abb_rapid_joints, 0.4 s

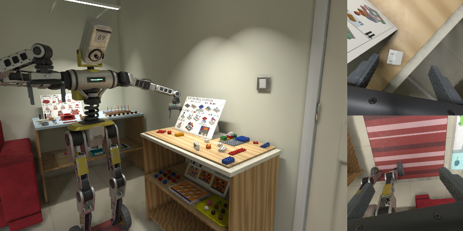R joints 106 75 -83 117 -76 108 -136, 350 -330 351, 0 0 -100, 0 -100 0, 110. L joints 111 117 -124 61 105 -81 -124, 115 669 96, 11 -28 -95, -92 -38 0, 84. Torso joints 484. Base. Camera 1383 -564 442, -71 68 -18, 70 72 -2
T_ROB_R: MoveAbsJ [106.2,75.4,-83.2,116.8,-75.7,107.9,-136.1], vmax, fine, tool0;
T_ROB_R: g_MoveTo 110.0;
T_ROB_L: MoveAbsJ [110.5,116.7,-124.3,61.0,104.5,-81.2,-124.0], vmax, fine, tool0;
T_ROB_L: g_MoveTo 84.4;
Set_torso [483.6];
Set_base [0.0,0.0,0.0];

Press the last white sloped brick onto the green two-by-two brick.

T_ROB_L: MoveAbsJ [111.3,116.3,-126.1,60.5,104.7,-80.2,-124.4], vmax, fine, tool0;
Set_base [0.2,0.0,0.0];
